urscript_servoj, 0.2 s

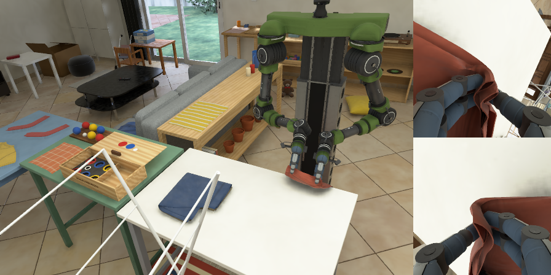R joints -59 -17 119 -64 -56 -121, 410 35 875, 60 4 -80, -78 -21 -59, 0, tips 0 -6 146, 12 10 148, -12 11 148. L joints -38 -36 122 -90 -47 -81, 410 156 854, 73 5 -68, 67 19 72, 0, tips 0 8 145, 12 -7 147, -12 -6 147. Torso joints 603. Base. Camera 1620 420 1852, -69 -50 -52, -54 84 -9
servoj([-1.0381, -0.2955, 2.0855, -1.1244, -0.9713, -2.1161]) # right
rq_move(255) # right
set_thumb([0.000, -0.006, 0.146]) # right
set_index([0.012, 0.010, 0.148]) # right
set_middle([-0.012, 0.011, 0.148]) # right
servoj([-0.6585, -0.6340, 2.1290, -1.5661, -0.8149, -1.4159]) # left
rq_move(255) # left
set_thumb([0.000, 0.008, 0.145]) # left
set_index([0.012, -0.007, 0.147]) # left
set_middle([-0.012, -0.006, 0.147]) # left
set_torso([0.603])
set_base([0.000, 0.000, 0.0000])

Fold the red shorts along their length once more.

servoj([-1.0493, -0.3018, 2.0907, -1.1352, -0.9788, -2.1092]) # right
set_thumb([0.000, 0.026, 0.125]) # right
set_index([0.012, -0.017, 0.133]) # right
set_middle([-0.012, -0.015, 0.134]) # right
servoj([-0.6653, -0.6414, 2.1323, -1.5755, -0.8233, -1.4057]) # left
set_thumb([0.000, -0.022, 0.126]) # left
set_index([0.012, 0.017, 0.134]) # left
set_middle([-0.012, 0.020, 0.132]) # left
set_base([0.015, 0.000, 0.0007])
